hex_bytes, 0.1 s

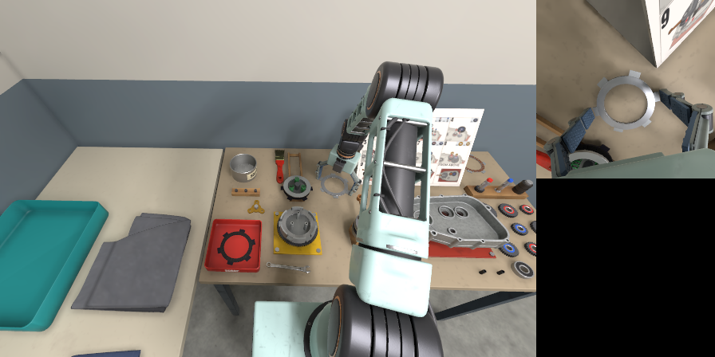R 269 749 581, 0 100 0, 82 0 -58, 131. Base. Camera 753, 0 77 63, 100 0 0

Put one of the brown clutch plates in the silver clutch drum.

8008008008008008001F9800800800
